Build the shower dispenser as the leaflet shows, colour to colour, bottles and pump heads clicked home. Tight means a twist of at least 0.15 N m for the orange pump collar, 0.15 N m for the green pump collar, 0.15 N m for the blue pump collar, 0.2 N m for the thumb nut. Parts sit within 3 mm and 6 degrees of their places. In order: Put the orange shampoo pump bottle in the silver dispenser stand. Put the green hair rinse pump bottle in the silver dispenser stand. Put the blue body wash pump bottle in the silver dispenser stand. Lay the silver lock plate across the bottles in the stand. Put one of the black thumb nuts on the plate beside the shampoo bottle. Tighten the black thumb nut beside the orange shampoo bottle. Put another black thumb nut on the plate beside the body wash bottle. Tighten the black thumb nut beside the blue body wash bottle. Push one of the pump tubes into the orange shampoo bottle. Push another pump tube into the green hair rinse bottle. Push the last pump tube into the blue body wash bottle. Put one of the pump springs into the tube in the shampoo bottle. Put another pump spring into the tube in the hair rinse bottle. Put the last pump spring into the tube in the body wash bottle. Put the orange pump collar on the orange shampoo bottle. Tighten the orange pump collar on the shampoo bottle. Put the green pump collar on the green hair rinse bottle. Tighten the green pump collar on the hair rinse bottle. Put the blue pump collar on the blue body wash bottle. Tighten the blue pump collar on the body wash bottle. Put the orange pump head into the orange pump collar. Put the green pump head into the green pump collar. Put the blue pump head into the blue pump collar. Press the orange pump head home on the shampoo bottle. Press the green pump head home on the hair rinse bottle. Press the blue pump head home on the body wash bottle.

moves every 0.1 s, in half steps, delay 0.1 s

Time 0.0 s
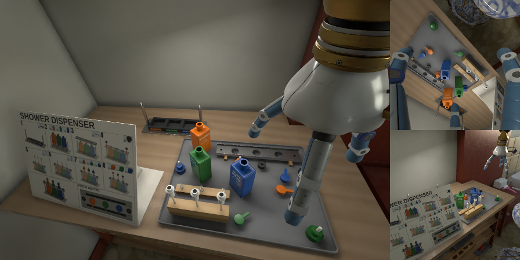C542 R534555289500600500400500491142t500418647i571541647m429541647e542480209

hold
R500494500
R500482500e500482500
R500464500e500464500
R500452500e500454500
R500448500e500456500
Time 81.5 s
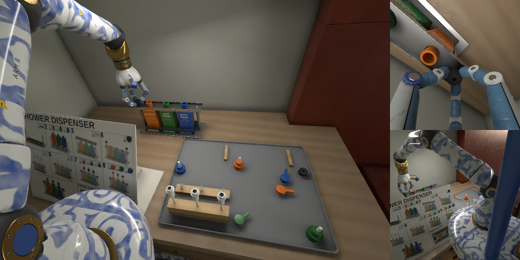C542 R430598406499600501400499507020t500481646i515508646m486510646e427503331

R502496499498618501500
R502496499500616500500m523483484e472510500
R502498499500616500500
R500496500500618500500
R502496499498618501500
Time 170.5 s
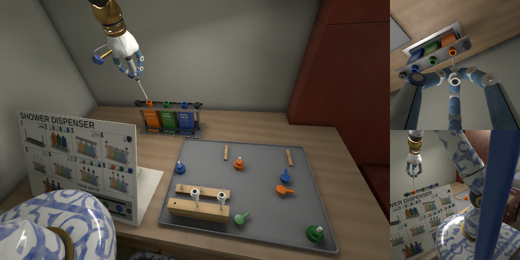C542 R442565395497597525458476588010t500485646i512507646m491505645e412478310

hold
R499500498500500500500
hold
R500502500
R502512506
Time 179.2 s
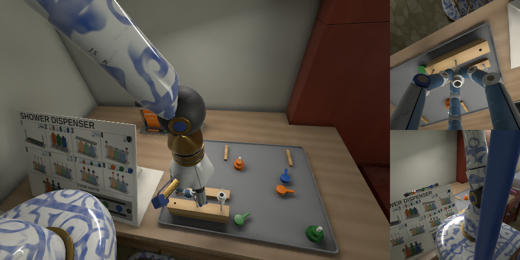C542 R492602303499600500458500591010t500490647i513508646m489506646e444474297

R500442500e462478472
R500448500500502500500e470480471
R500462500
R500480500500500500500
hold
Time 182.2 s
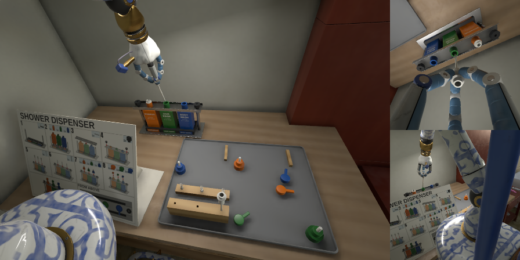C542 R460568391504596529458476587009t500491647i514508646m489507646e418477310

R501508504497500499500
R502522512491500499500
R505538524481500501500
R509554535474500505500
R509566535475500507500
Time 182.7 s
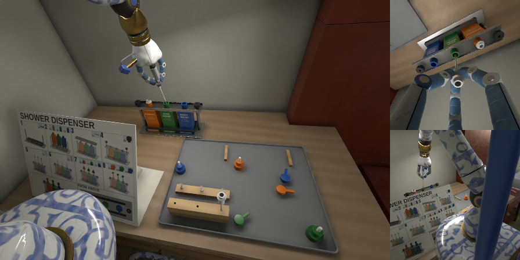C542 R461572393504597522458482589009t500491647i514508646m489507646e418482316

R507572525479500506500
R504566516484500504500
R502554510489500504500
R502534506
R501514502
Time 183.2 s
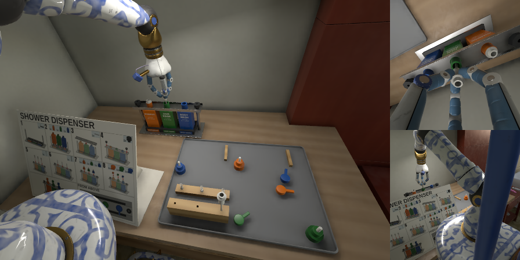C542 R462589399499600503458496591009t500491647i514507646m489507646e424500331

R500502500500500500500
hold
R502500499
R501502497
R501508497t500508496i489494494m511493494
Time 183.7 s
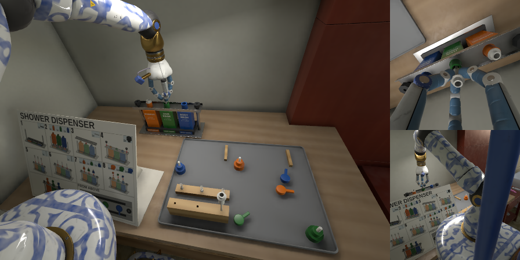C542 R462591399498600503459497591009t500491647i514507646m489507646e424501332

R502516499498498501500
R502522499
R500520500500500500500
hold
R499502498
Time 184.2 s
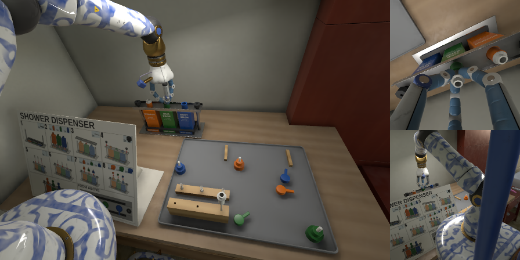C542 R463595399498600502458497591009t500491647i513508646m489507646e425503333

hold
hold
R500504500t500504498i494497498m506497497
Rt500499500i500499500m500499500
R500506500i501500500m499500500
R500508500t500499500i502501500m499501500
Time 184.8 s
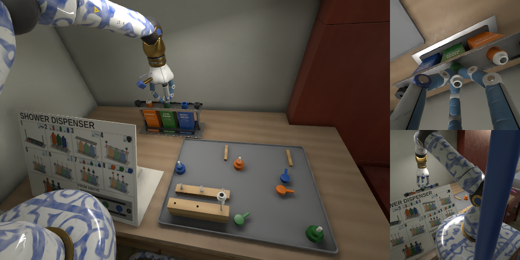C542 R463595399498600502458497591011t500489647i513508646m488507647e425503333

R499510498t500499499i503502500m499501499
R500510500t500498500i504502501m498502500
R500512500t500488499i510506502m493505499e493508505
R500508500t500480499i518510503m488507500
R499490498t500477499i526515503m485508500
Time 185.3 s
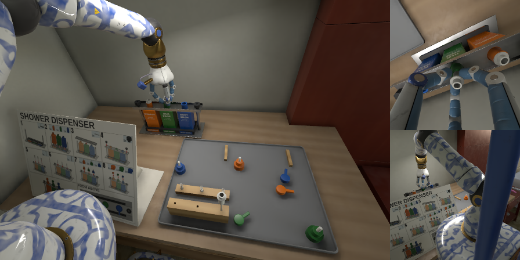C542 R463596399498600503458497591020t500482647i514509643m483510646e424503334

R500470496t500486500i530517503
R511464477t500495501i513507501
R522474451i498499500
R538488420t500501500i491495500
R551496396i491495500
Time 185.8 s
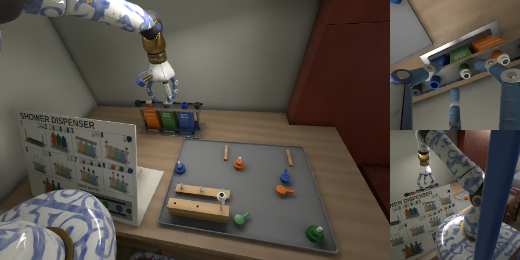C542 R466590392498600503458497591059t500465647i537522646m470517647e424498330

R557500383497500499500e514450457
R557502378e516456456
R557502378e522460456
R557502378e529462457
R557502378e530468459
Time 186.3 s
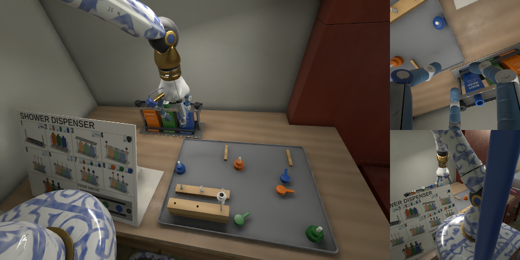C542 R480591361499600503458497591054t500466646i530518646m470517647e428484318

R558502380497500499500e532472460
R558502380
R557502378496500500500
R557504378
R556504381
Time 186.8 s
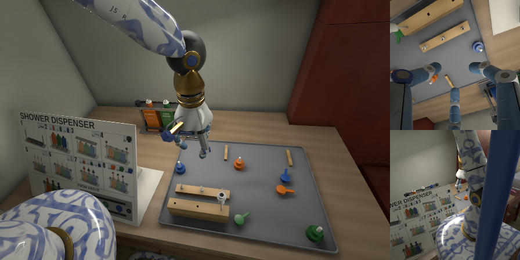C542 R493592333499600502458498591054t500466646i530517646m470517647e437477306

R555502384
R550502392e535498474
R540502417
R527502445
R513502472
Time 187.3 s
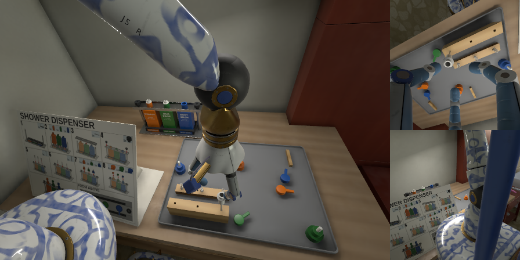C542 R507593303499600501458498591054t500466646i530517646m470517647e448475298

hold
hold
hold
R497512499499502498500t500505500i496498500m505498500
R496524495
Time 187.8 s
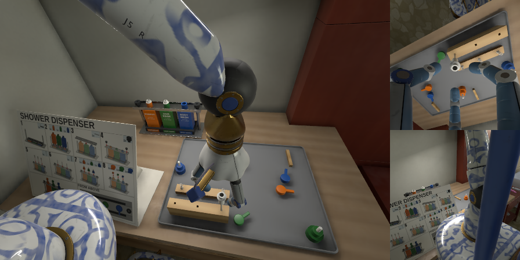C542 R508593301499600501458499591053t500466646i530517646m470517647e449475297

R497532497497502499500i496498500m505497500
R499534498t500505500i496498500m504497500
R500532500i496498500m504497500
R500526500t500505500i496497500m505497500
R500514500t500505500i496497500m505497500
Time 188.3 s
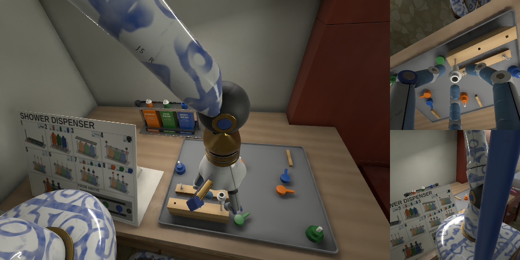C542 R508601300500600499459501591038t500474646i524514646m477513647e453478300

R500506500t500505500i496497500m505497500
Rt500505500i496498500m505497500
Rt500505500i496498500m505497500
Rt500504500i496498500m505497500
Rt500505500i496498500m505497500
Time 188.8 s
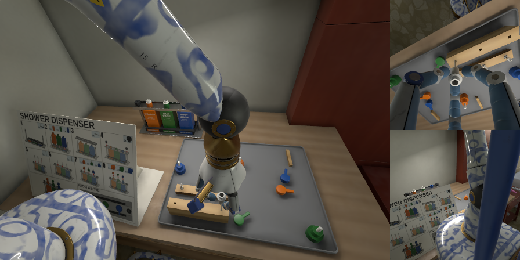C542 R508603300500600500459500591023t500482646i518511646m484509647e454479300

Rt500505500i496498500m505497500
Rt500505500i496498500m505497499
Rt500505500i496497500m505497499
Rt500501499i499499499m503499498
Rt500504498i495497497m507496497
